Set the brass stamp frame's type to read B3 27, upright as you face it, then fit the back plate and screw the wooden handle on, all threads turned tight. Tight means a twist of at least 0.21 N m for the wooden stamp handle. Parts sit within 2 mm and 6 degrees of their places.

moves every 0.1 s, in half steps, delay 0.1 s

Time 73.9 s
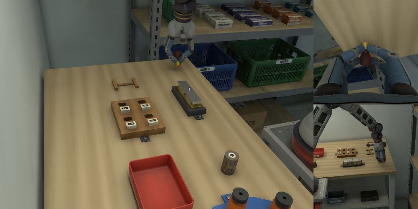C534 R528611492501598518400501502003t519491644i518510645m482519647r482479647e575485430

R499500484538536495500m500474489
R497504484537538491500
R495506483540540488500
R490512482545546482500
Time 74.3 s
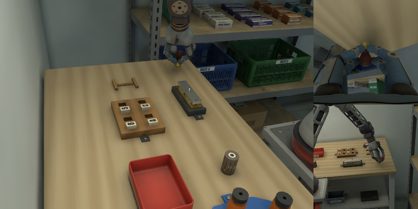C534 R529611489513590541404501528003t519491644i518510645m482519646r482479647e570484423

R484518482548550477500
R481522485546550472500
R483524486540544473500
R489526491527532479500
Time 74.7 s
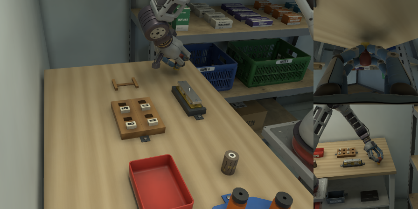C534 R527613486542569558419501558003t519491644i518510644m482519646r482479647e552495421

R494522495515518487500
R498512499
hold
hold
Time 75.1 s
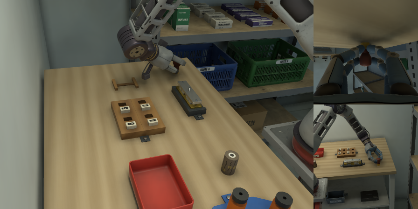C534 R525616485558556559429500570003t519491644i518510644m482519646r482479647e541507422

R501506502497500503500t500506497i500489495m500483494r500519494
R501504502495500504500t500502499i500497499m500496499r500505499
R502504501495500504500t500499500i500501500m500501500r500499500
hold
